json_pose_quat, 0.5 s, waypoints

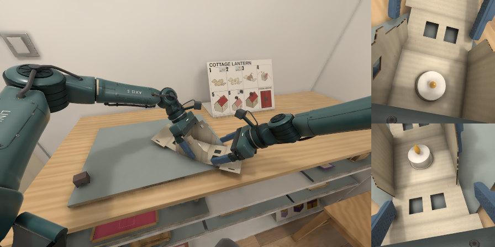R 479 -5 46, 16 69 -71, 98 -21 3, 106. L 486 76 43, -12 -60 -79, -98 20 0, 107. Base. Camera 114 23 394, 80 22 -56, 26 -96 0
{"right": {"position": [0.479, -0.005, 0.046], "rotation": [0.232, -0.714, -0.585, -0.306], "gripper": 0.106}, "left": {"position": [0.486, 0.076, 0.043], "rotation": [0.252, 0.599, -0.732, 0.205], "gripper": 0.107}, "base": [0.000, 0.000, 0.000]}

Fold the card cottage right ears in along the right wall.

{"right": {"position": [0.470, -0.002, 0.046], "rotation": [0.233, -0.714, -0.586, -0.304], "gripper": 0.110}, "left": {"position": [0.486, 0.076, 0.038], "rotation": [0.249, 0.599, -0.733, 0.206]}}
